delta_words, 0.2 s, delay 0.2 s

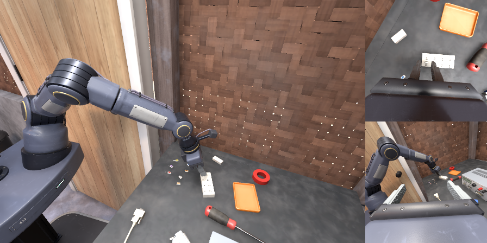R -284 299 133, 56 13 82, 78 24 -58, 110. L 77 545 490, 37 93 2, 3 0 -100, 26. Camera 595, 0 55 83, 100 0 0

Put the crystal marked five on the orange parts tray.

R right 0 tipaway 0 L right 6 down 17 near 1 tipaway 0
